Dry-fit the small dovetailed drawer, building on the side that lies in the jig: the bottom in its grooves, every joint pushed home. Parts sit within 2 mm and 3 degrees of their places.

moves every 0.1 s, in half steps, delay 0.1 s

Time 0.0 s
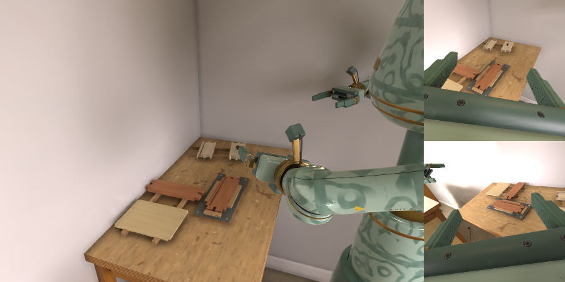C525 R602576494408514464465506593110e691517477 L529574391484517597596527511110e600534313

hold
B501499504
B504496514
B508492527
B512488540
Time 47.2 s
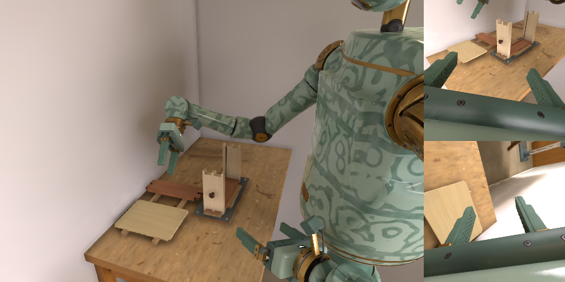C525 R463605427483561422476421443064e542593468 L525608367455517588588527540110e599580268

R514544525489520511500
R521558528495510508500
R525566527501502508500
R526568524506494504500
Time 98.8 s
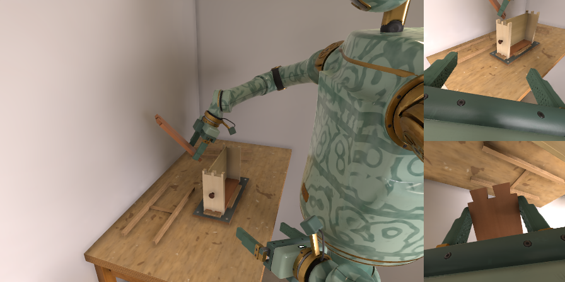C525 R480612471444582489533510406069e568557520 L525608367455517588588527540110e599580268

R502470506502478529500
R501470504502478529500
R501470504502478529500
R501470504504478528500
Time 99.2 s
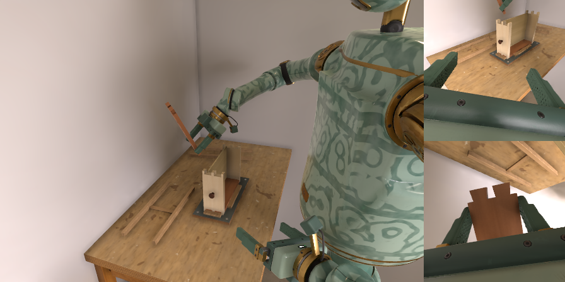C525 R480605472430568480545521413069e576553523 L525608367455517588588527540110e599580268

R503470503504476528500
R503470503505476530500
R503470503505478530500
R503472501504478528500
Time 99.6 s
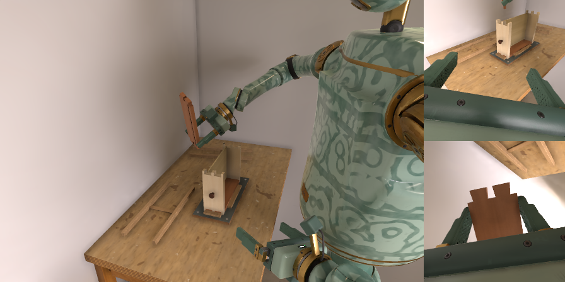C525 R481599472421553469554536424069e583548525 L525608367455517588588527540110e599580268

R503472501504478528500
R504472500506478528500
R505472502506480528500
R506474500506480528500
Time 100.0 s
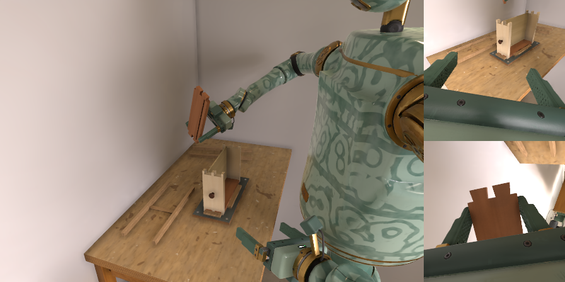C525 R481593473418539459556550434069e586546526 L525608367455517588588527540110e599580268

R506476500508478527500
R506474500508478527500
R506472500509478529500
R507474502509480529500
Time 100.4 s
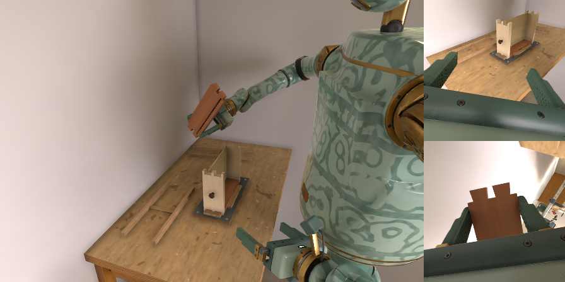C525 R483588472419525447555565448069e591550525 L525608367455517588588527540110e599580268

R508476499509480529500e515534490
R507476497509478529500e509534490
R507476497511478528500
R507476497511478528500
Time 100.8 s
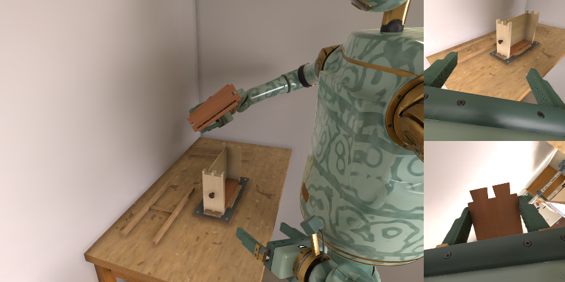C525 R485583472425513435547580462069e594557523 L525608367455517588588527540110e599580268

R509478495510478526500
R511480494510480526500
R507488497507488519500
hold
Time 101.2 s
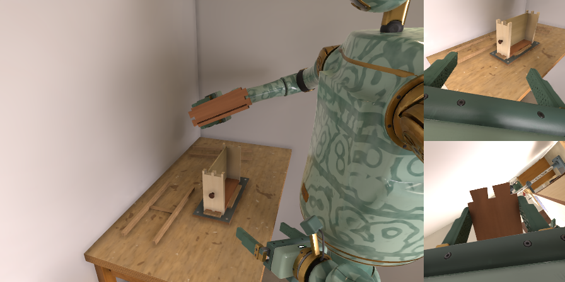C525 R487579471435504424533591476069e593562521 L525608367455517588588527540110e599580268

R502498499500498500500
hold
hold
R503492497506492511500
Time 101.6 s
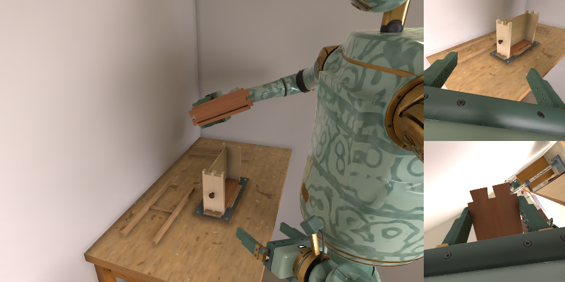C525 R487579471435504424533591476069e593562521 L525608367455517588588527540110e599580268

R509484495511482524500
R511484494512480527500
R511486494514480527500
R512486493514480527500
